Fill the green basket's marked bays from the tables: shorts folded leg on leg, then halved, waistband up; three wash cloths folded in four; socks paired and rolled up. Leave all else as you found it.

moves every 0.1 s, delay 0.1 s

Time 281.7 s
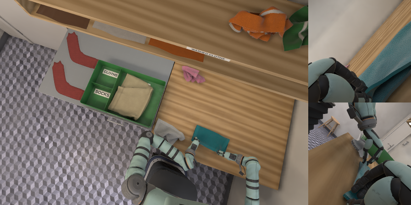C577 R608818231469594514415466541009t513528605i518551605m503551605e636791146 L567816254519591537458542419000t513469606i517457605m504459607e484784257

Rt500505500i500495500m500495500
Rt500506500i500495500m500495500
Rt500506500i500494500m500495500
Rt500506499i500494499m500495500
Rt500506499i500494498m500495500
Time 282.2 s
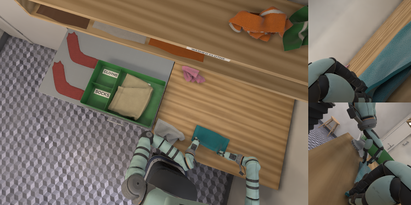C577 R608818231469594514415466541000t513535605i518544606m503543605e636791146 L567816254519591537458542419000t513469606i517457605m504459607e484784257

Rt500508498i499495498m500498499
Rt502519492i498488495m500495496
Rt504529485i497481491m501492494
Rt505531483i498478489m501491495
Rm501491495
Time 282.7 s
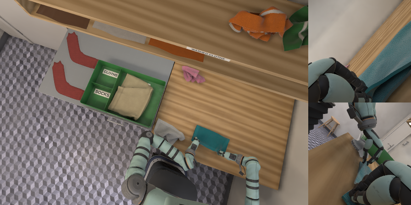C577 R608818231469594514415466541000t511541604i518542605m504540604e636791146 L567816254519591537458542419000t513469606i517457605m504459607e484784257

hold
hold
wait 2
R502493500501500501500
R504489501501499502500
R505490502501498502500
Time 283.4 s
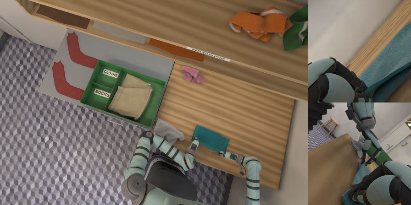C577 R609817231469594515415465541000t511541604i518540605m504540605e636791146 L567816254519591537458542419000t513469606i517457605m504459607e484784257

R507492503501497502500
R509495504501497502500
R510498506502498503500t502502499i500498499m499499500
R509499506502498503500t501500499i501499500m499500501
R506499505501498502500t500499499i501499500m499501501
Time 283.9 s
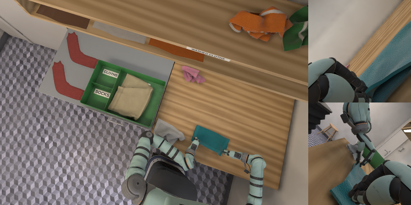C577 R614814233462591516416459535000t512540604i518542606m504541605e637789150 L567816254519591537458542419000t513469606i517457605m504459607e484784257

R503504502t500499499i500498500
R501507500t499497500i499500500m499502501
R500504499500500500500t499499500i500499500
R499500500t500502499i500498499m499500500
Rt500503499i500497499m500499499
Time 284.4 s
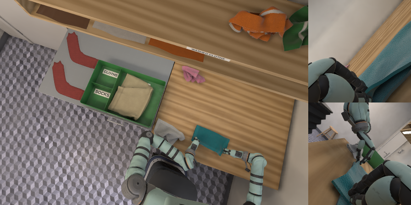C577 R616817234461591516416458534000t511537603i519543606m502542606e637789152 L567816254519591537458542419000t513469606i517457605m504459607e484785257

hold
R499498499
R499494498500505500500t500496501i500502501m500504501
R498489498500510500500t500486501i500512502m500516502e497504488
R497487497501512500500t500479501i501516501m500518501
R497487497501512500500t501482500i499518500m501516500
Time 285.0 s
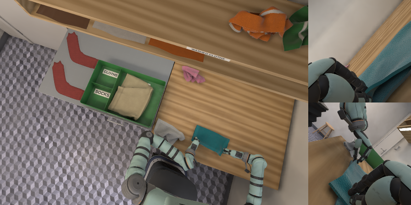C577 R616815234462591518419458540000t511533604i520545606m502547607e636790149 L567816254519591537458542419000t513469606i517457605m504459607e484784257

R497488498500512500500i499509499m501508499
R497489498500513500500i499507499
R497492497500514500500i499503499m500501499
R497494497500514500500t501500501i499502499m500500499
R496497498500514500500
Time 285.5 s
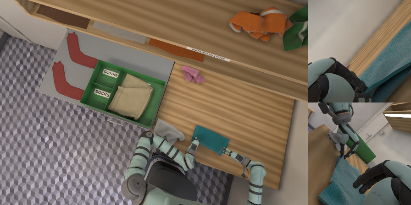C577 R615809233468591527431458559033t512516604i519562606m503562606e635791139 L567816254519591537458542419000t513469606i517457605m504459607e484784257

R495499498501515500500
R494499498501515500500
R493498498500515500500
R492499498500516500500e487510488
R491499498501516500500
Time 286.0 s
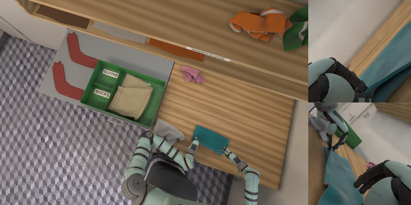C577 R613809233477591535451458576033t513516605i518562606m503562605e631794130 L567816254519591537458542419000t513469606i517457605m504459607e484784257

R490498498501515500500
R490499498500515500500
R490499499500516500500
R490499499501516500500
R491499500501516500500
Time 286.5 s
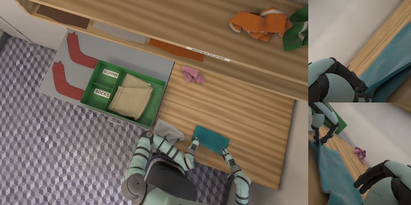C577 R609809232489590541476457587033t513516605i518562606m503562605e621801125 L567816254519591537458542419000t513469606i517457605m504459607e484784257

R492499500500516500500
R492499500500515499500
R492499500500515499500e461519508
R494499500500515500500e459517509
R495500500500514500500e463514509
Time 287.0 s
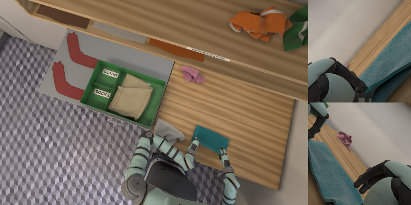C577 R605809233500590544500456590033t513516605i518562606m503562605e602812127 L567816254519591537458542419000t513469606i517457605m504459607e484784257

R496503500500511499500e473509505
R497506500500506499500e483504501
R498510500
R498514499
R499511500
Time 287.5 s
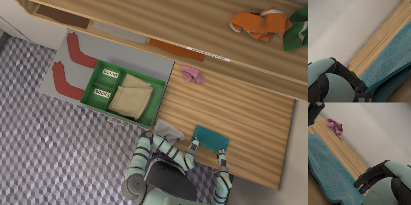C577 R604813233509590543518456588033t513516605i518562606m503562605e589816129 L567816254519591537458542419000t513469606i517457605m504459607e484784257

R499505502
R500501504
R500499505
R500498503
hold
